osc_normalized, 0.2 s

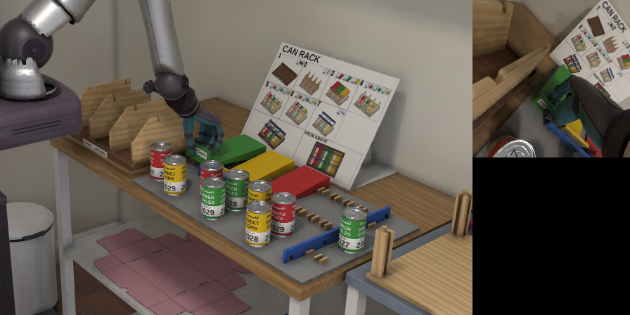R 493 -37 884, 2 0 -100, 97 22 2, 4, tips 16 29 125, 19 49 120, 6 47 116, -11 44 113, -28 70 109. Base. Camera -618 -1530 1662, 59 71 -39, 78 -63 4

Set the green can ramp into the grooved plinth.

[-0.003, 0.002, 0.222, 0.001, -0.061, 0.013, 1.00, 0.000, 0.000, 0.000, 0.000, 0.000, 0.000, 0.000, 0.000, 0.000, 0.000, 0.000, 0.000, 0.000, 0.000, 0.000, 0.000, 0.000, 0.000]
